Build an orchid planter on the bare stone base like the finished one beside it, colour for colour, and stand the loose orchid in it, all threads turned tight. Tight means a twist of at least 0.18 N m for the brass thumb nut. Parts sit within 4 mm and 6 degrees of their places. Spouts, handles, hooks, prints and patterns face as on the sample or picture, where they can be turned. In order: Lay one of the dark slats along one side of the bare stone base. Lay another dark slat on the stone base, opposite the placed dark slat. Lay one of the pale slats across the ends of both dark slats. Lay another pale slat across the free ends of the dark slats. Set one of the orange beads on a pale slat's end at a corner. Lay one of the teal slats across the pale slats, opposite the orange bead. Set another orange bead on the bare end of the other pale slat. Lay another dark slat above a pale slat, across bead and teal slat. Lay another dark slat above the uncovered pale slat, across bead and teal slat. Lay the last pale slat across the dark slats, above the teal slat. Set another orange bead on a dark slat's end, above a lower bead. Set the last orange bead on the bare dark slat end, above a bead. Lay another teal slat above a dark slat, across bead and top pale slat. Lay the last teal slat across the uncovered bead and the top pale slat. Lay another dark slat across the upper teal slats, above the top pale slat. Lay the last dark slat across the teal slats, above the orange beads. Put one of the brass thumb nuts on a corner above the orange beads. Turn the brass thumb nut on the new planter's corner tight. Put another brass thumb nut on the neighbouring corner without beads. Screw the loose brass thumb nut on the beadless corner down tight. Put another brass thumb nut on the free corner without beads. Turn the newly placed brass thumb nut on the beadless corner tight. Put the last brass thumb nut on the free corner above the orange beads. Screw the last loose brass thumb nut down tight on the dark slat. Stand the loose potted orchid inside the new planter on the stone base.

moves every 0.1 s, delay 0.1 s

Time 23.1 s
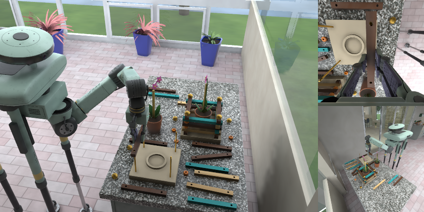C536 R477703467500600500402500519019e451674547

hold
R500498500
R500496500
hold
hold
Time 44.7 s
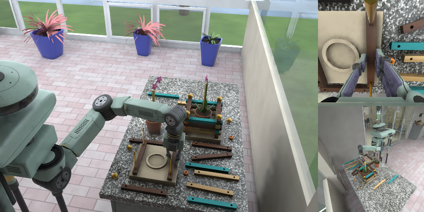C536 R514730460500600500598500481021e438690503

R500499500
R500492500
R500484500
R501476500500501500500
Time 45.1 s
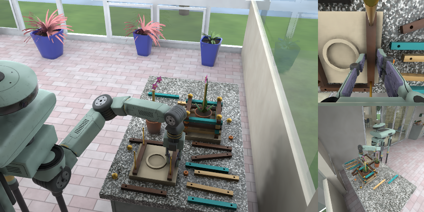C536 R514729460500600500598500481029e438690503

R502472499500503500500
R506476495500508500500
R511482490500514500500
R518491486500521500500
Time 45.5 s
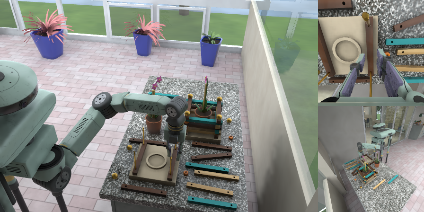C536 R515719460500600500598500478029e439685499

R522498483500527500500
R525503480500532500500
R527506479501534499500
R528509478500534499500
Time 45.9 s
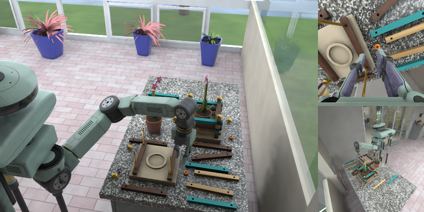C536 R524716452499600500581501441029e449686492

R528510478500535499500
R527511479500535499500
R528511478500536499500
R527511478500534500500
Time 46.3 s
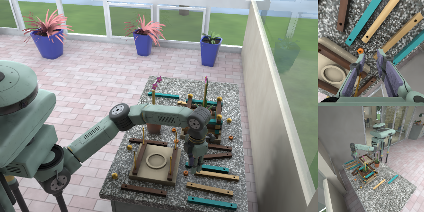C536 R536720442500600500540500409029e461689482

R527510478500533500500
R523509482500529499500
R519507486500524499500
R514505490500518499500
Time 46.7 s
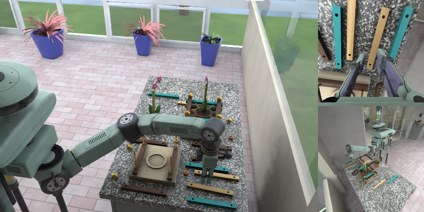C536 R545724434499600500498500400029e469692470

R509504492500512499500
R504502496500506499500
hold
hold
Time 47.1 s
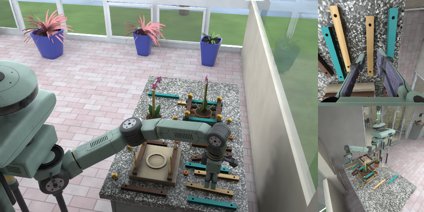C536 R550726429500600500474500403029e472693465

hold
hold
R500510501500499500506
R501519501
R501523501
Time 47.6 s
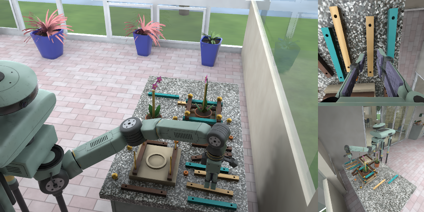C536 R550727429500600500475500403030e472694465

R500520501
R500515501
R500510500
R500505500
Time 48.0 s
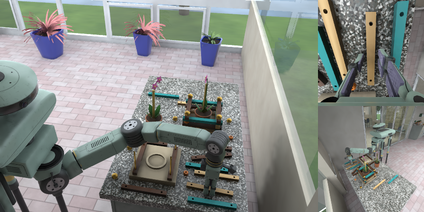C536 R551736430500600500475500403035e472698468

hold
R500500500
hold
R500500500500500500465
hold
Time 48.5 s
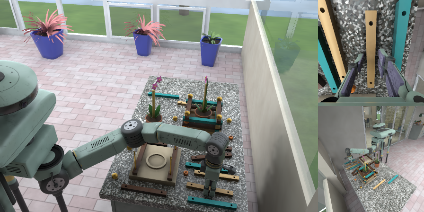C536 R551737430500600500475500403035e472698468

hold
hold
hold
hold
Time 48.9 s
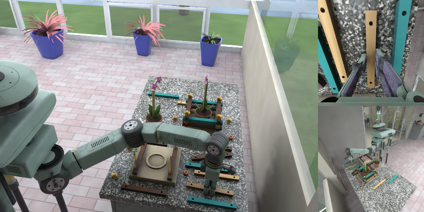C536 R551737430500600500475500403019e472698468

hold
hold
R500499500
R500493500
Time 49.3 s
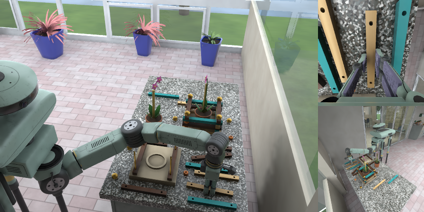C536 R551737430500600500475500403019e472698468

R500485499
R498476499500499500500
R494469499
R485464499500498500500
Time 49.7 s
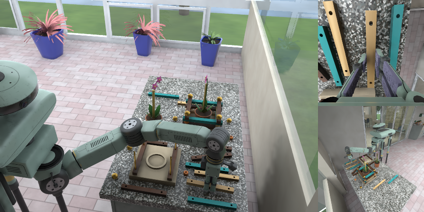C536 R550730430500600500476500403019e472695467

R475464498500497500500
R468466498500497500500e487487515
R463468498500497501500e482486518
R459470500500497501500e476477520
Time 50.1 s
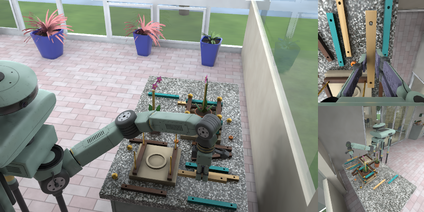C536 R541716429501600500479500402019e467688471

R457472503e473476521
R456474506
R455478508
R454482510
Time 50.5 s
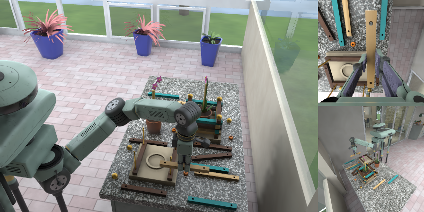C536 R521703431501600501482501402019e457680481

R453487511
R457493511
R462497510
R472499508
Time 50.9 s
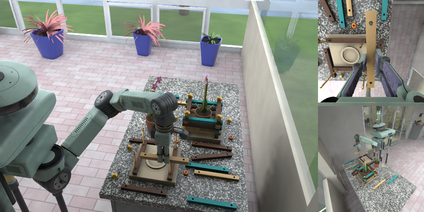C536 R502698436501600501482501402019e444677491

R481499505
R490500502
R496500501
hold
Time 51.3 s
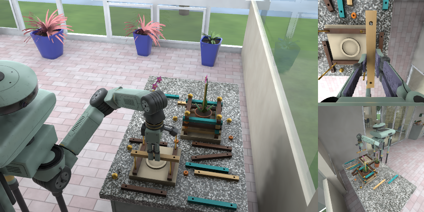C536 R495698438500600500482500402019e438677496

hold
R496500508
R493501516500501500500
R494502516
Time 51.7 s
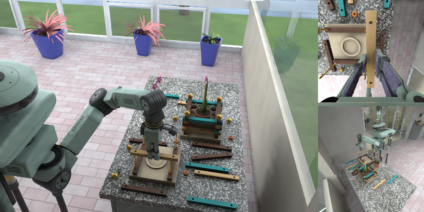C536 R494698440500600500482500402019e437678497

R496502511
R498504506e493499503
R499505502e492495501
R499507500e492494501
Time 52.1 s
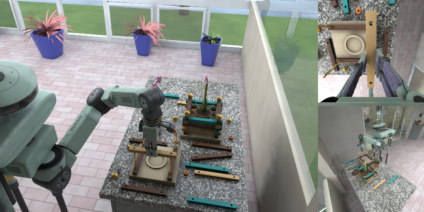C536 R492699445500600500481500402019e434679500

R500508500e493495501
R500506500e496498501
R500504500e498501501
R500504500e499502501
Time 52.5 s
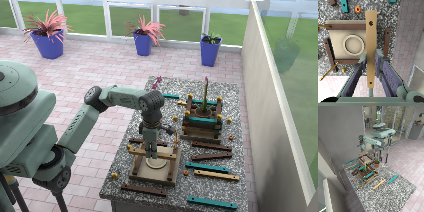C536 R492702445500600500481500402019e431677500

hold
hold
hold
R501499500
R501497501
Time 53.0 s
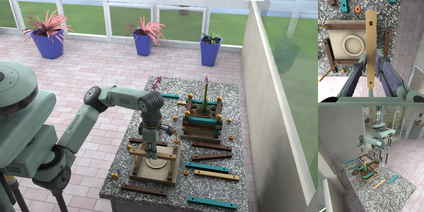C536 R492703445501600500481500402019e431678501

hold
hold
R500501500
R500502500
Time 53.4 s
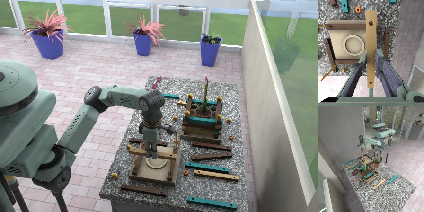C536 R492702445500600500481500402019e431677500

R500503500
R500502500
R500501500
hold
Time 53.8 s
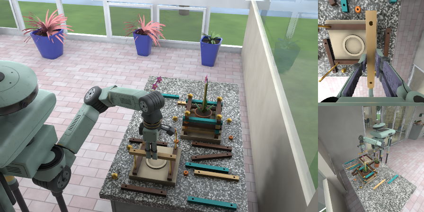C536 R492703445500600500481500402019e431678501

hold
R500498500
R500496500
hold
hold
